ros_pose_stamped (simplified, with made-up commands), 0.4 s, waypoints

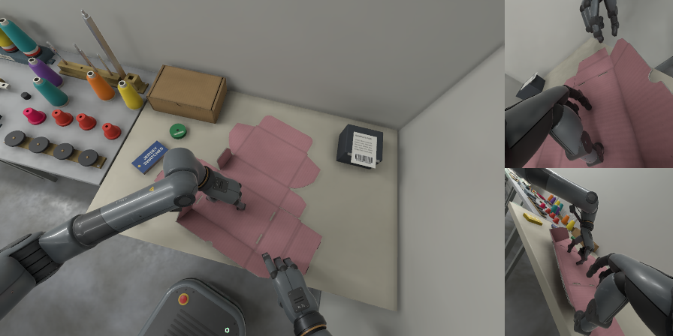R 437 -108 68, 25 29 -92, 59 72 38, 44, tips 17 5 120, 27 86 121, 6 44 75, -13 40 67. L 534 101 16, 0 1 -100, -35 94 1, 42, tips 17 -6 120, 27 -85 121, 6 -44 75, -13 -40 67. Base. Camera 410 -22 695, 35 16 -92, 51 -86 5
right_pose: {position: {x: 0.4369, y: -0.1075, z: 0.0676}, orientation: {x: 0.331, y: 0.924, z: 0.181, w: 0.070}}
right_gripper: {position: 0.0435}
right_thumb: {thumb_x: 0.0170, thumb_y: 0.0052, thumb_z: 0.1197}
right_index: {index_x: 0.0273, index_y: 0.0865, index_z: 0.1207}
right_middle: {middle_x: 0.0056, middle_y: 0.0439, middle_z: 0.0752}
right_ring: {ring_x: -0.0131, ring_y: 0.0405, ring_z: 0.0669}
left_pose: {position: {x: 0.5336, y: 0.1013, z: 0.0158}, orientation: {x: -0.179, y: 0.984, z: 0.004, w: 0.002}}
left_gripper: {position: 0.0421}
left_thumb: {thumb_x: 0.0169, thumb_y: -0.0056, thumb_z: 0.1203}
left_index: {index_x: 0.0271, index_y: -0.0847, index_z: 0.1211}
left_middle: {middle_x: 0.0056, middle_y: -0.0436, middle_z: 0.0748}
left_ring: {ring_x: -0.0131, ring_y: -0.0400, ring_z: 0.0666}
base: {forward: 0.0000, left: 0.0000, turn_left: 0.000}

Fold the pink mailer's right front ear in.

right_pose: {position: {x: 0.4370, y: -0.0869, z: 0.0221}, orientation: {x: 0.349, y: 0.917, z: 0.178, w: 0.070}}
right_gripper: {position: 0.0343}
right_thumb: {thumb_x: 0.0171, thumb_y: 0.0090, thumb_z: 0.1155}
right_index: {index_x: 0.0269, index_y: 0.0821, index_z: 0.1153}
right_middle: {middle_x: 0.0056, middle_y: 0.0439, middle_z: 0.0742}
right_ring: {ring_x: -0.0131, ring_y: 0.0395, ring_z: 0.0669}
left_pose: {position: {x: 0.5331, y: 0.1031, z: -0.0020}, orientation: {x: -0.181, y: 0.983, z: 0.011, w: -0.002}}
left_gripper: {position: 0.0456}
left_thumb: {thumb_x: 0.0169, thumb_y: -0.0066, thumb_z: 0.1193}
left_index: {index_x: 0.0281, index_y: -0.0948, index_z: 0.1221}
left_middle: {middle_x: 0.0056, middle_y: -0.0436, middle_z: 0.0742}
left_ring: {ring_x: -0.0133, ring_y: -0.0399, ring_z: 0.0660}
